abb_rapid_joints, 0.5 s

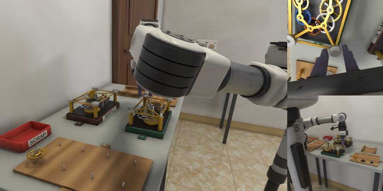R joints -45 99 76 119 76 97 -13, 638 -108 82, 0 0 -100, 89 46 0, 31. Torso joints 525. Base. Camera 470 513 294, 25 -91 -33, -96 -29 6
MoveAbsJ [-45.3,99.0,76.3,118.7,75.7,97.2,-12.7], vmax, fine, tool0;
g_MoveTo 30.5;
Set_torso [525.0];
Set_base [0.0,0.0,0.0];

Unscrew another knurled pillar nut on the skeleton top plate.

MoveAbsJ [-45.1,98.7,76.2,118.5,75.9,97.7,54.0], vmax, fine, tool0;
Set_base [-0.1,-0.1,0.0];
